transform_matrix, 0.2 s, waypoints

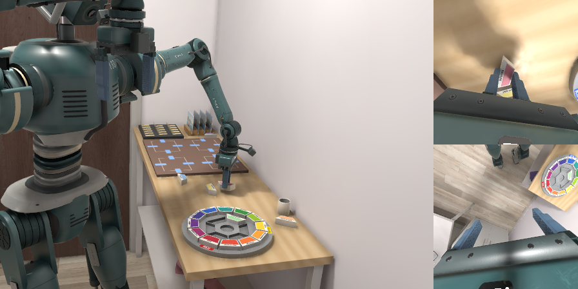R 336 -105 503, 0 0 -100, 0 100 0, 110. L 192 565 38, 0 -1 -100, 32 -95 1, 26. Base. Camera 940 -722 683, -50 81 -32, 83 55 7
right matrix: -1.000 0.000 0.000 0.336 0.000 1.000 0.000 -0.105 0.000 0.000 -1.000 0.503; gripper: 0.110
left matrix: 0.948 0.319 -0.004 0.192 0.319 -0.948 -0.008 0.565 -0.006 0.006 -1.000 0.038; gripper: 0.026
base: 0.000 0.000 0.000

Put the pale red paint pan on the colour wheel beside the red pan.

right matrix: -1.000 0.000 0.000 0.337 0.000 1.000 0.000 -0.105 0.000 0.000 -1.000 0.503
left matrix: 0.961 0.277 0.003 0.194 0.277 -0.961 -0.013 0.561 -0.001 0.013 -1.000 0.059; gripper: 0.021
